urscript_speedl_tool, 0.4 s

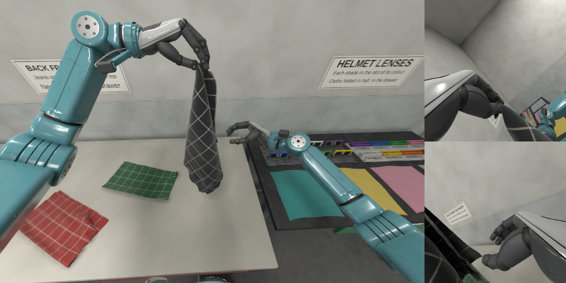R 74 362 430, -95 30 -10, -14 -13 98, 33, tips 15 23 125, 21 70 125, 4 70 125. L -22 99 372, 74 67 4, -67 74 -3, 0, tips 14 -43 124, 21 -51 125, 6 -51 126. Base. Head 0 42. Camera 1500, 0 67 74, 100 0 0

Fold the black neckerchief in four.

speedl(in_tool([0.013, 0.011, 0.044, 0.00, 0.00, -0.01]), a=5) # right
rq_move(169) # right
set_thumb([0.000, 0.000, 0.000]) # right
set_index([0.000, 0.000, 0.000]) # right
set_middle([0.000, 0.000, 0.000]) # right
speedl(in_tool([0.000, 0.000, 0.000, 0.00, 0.00, 0.00]), a=5) # left
rq_move(255) # left
set_thumb([0.000, 0.000, 0.000]) # left
set_index([0.000, 0.000, 0.000]) # left
set_middle([0.000, 0.000, 0.000]) # left
set_base([0.000, 0.000, 0.000])
set_head([0.00, 0.00])
